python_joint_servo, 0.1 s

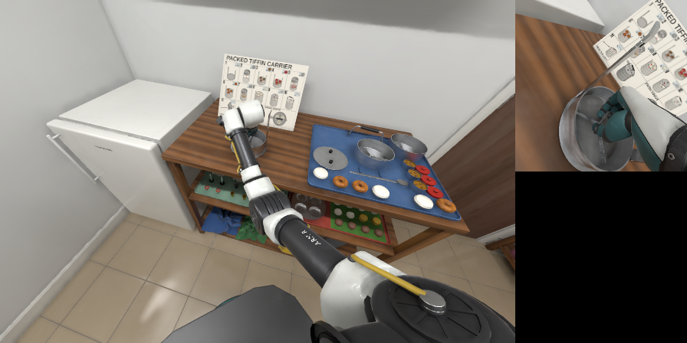R joints 57 1 69 -12 -81 11, 702 -277 37, 1 -8 -100, 96 -26 3, 5, tips 15 32 124, 16 61 125, 7 43 74, -10 40 66, -21 39 59. Torso joints 233. Base. Head -25 40. Camera 137 -39 507, 60 -32 -74, -42 -91 6
arm.servo_j([1.000, 0.011, 1.198, -0.213, -1.412, 0.198])
arm.gripper.move(0.005)
arm.move_thumb(0.015, 0.032, 0.124)
arm.move_index(0.016, 0.061, 0.125)
arm.move_middle(0.007, 0.043, 0.074)
arm.move_ring(-0.010, 0.040, 0.066)
arm.move_little(-0.021, 0.039, 0.059)
torso.move(0.233)
base.move(0.000, 0.000, 0.000)
head.move(-0.439, 0.699)

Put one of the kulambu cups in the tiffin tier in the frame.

arm.servo_j([1.069, 0.010, 1.221, -0.217, -1.505, 0.186])
arm.gripper.move(0.030)
arm.move_thumb(0.015, 0.012, 0.124)
arm.move_index(0.015, 0.082, 0.125)
arm.move_middle(0.006, 0.044, 0.074)
